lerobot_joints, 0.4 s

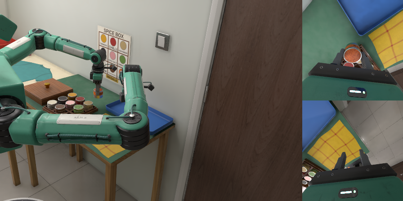R joints 98 44 -88 105 -82 97 -103, 566 -200 178, -1 0 -100, -27 -96 0, 44. L joints 102 40 -103 97 98 -83 22, 615 205 111, 0 0 -100, -53 -85 0, 53. Torso joints 540. Camera -32 -1078 814, 56 69 -46, 80 -59 10
{"right_j1.pos": 98.3, "right_j2.pos": 43.8, "right_j3.pos": -87.6, "right_j4.pos": 104.6, "right_j5.pos": -82.1, "right_j6.pos": 96.6, "right_j7.pos": -102.8, "right_grip.pos": 40, "left_j1.pos": 101.9, "left_j2.pos": 40.4, "left_j3.pos": -103.4, "left_j4.pos": 96.5, "left_j5.pos": 98.4, "left_j6.pos": -83.1, "left_j7.pos": 22.4, "left_grip.pos": 48, "t1.pos": 540.2}

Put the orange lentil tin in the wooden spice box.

{"right_j1.pos": 98.3, "right_j2.pos": 43.8, "right_j3.pos": -87.5, "right_j4.pos": 104.5, "right_j5.pos": -82.1, "right_j6.pos": 96.6, "right_j7.pos": -102.8, "right_grip.pos": 40, "left_j1.pos": 103.8, "left_j2.pos": 44.6, "left_j3.pos": -103.3, "left_j4.pos": 114.6, "left_j5.pos": 98.0, "left_j6.pos": -82.4, "left_j7.pos": 37.8, "left_grip.pos": 39, "t1.pos": 539.8}
